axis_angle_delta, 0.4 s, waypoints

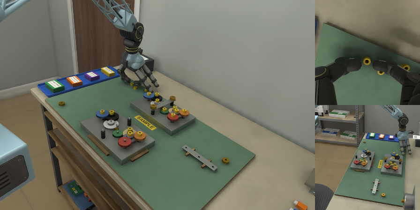R 897 260 25, 11 3 -99, 16 -99 -1, 21, tips 0 -24 157, 30 124 157, 0 20 159, -30 123 158. Camera 47 -420 596, 72 44 -54, 57 -82 10

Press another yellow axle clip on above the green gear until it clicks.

position: 0.0 0.0 -0.4; gripper: 1.3; thumb: 0.0 0.4 -0.1; index: 0.0 0.0 0.0; middle: 0.0 -0.6 -0.1; ring: 0.0 0.0 0.0
